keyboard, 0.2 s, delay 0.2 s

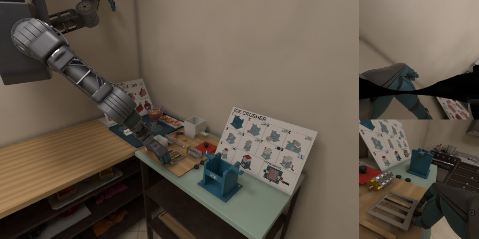R -73 663 909, 23 94 23, 71 0 -71, 15, tips 15 26 124, 15 67 125, 6 44 75, -10 40 66. L -480 -83 1527, 0 100 0, -78 0 -63, 96, tips 15 12 123, 21 -106 124, 4 -106 125, -13 -107 122. Base. Camera 1551, 0 42 91, 100 0 0

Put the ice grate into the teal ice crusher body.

R> a1 f2 w1
